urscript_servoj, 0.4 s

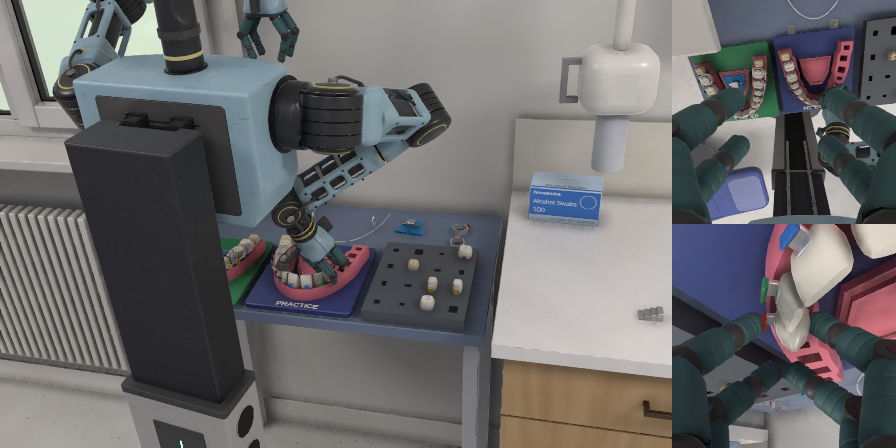R joints 75 16 -133 124 -146 88 -114, 285 -106 63, 40 -20 -89, 48 88 2, 25, tips 18 -20 131, 19 22 131, -19 8 128, -19 -9 128. L joints 116 25 -86 91 -66 104 -20, 432 62 480, 0 0 -100, 0 -100 0, 50, tips 19 33 131, 19 -33 131, -19 -33 131, -19 33 131. Torso joints 854. Base. Camera -851 -679 913, 78 38 -50, 40 -91 -8
servoj([1.3008, 0.2846, -2.3130, 2.1642, -2.5403, 1.5275, -1.9877]) # right
rq_move(197) # right
set_thumb([0.018, -0.020, 0.131]) # right
set_index([0.019, 0.022, 0.131]) # right
set_middle([-0.019, 0.008, 0.128]) # right
set_ring([-0.019, -0.009, 0.128]) # right
servoj([2.0172, 0.4387, -1.4957, 1.5902, -1.1514, 1.8167, -0.3506]) # left
rq_move(142) # left
set_thumb([0.019, 0.033, 0.131]) # left
set_index([0.019, -0.033, 0.131]) # left
set_middle([-0.019, -0.033, 0.131]) # left
set_ring([-0.019, 0.033, 0.131]) # left
set_torso([0.854])
set_base([0.000, 0.000, 0.0000])

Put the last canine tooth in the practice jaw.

servoj([1.3376, 0.3053, -2.2903, 2.2200, -2.5063, 1.5539, -1.9868]) # right
rq_move(140) # right
set_thumb([0.018, -0.038, 0.131]) # right
set_index([0.019, 0.040, 0.131]) # right
set_middle([-0.019, 0.031, 0.131]) # right
set_ring([-0.019, -0.032, 0.130]) # right
rq_move(140) # left
set_base([0.000, 0.000, 0.0002])
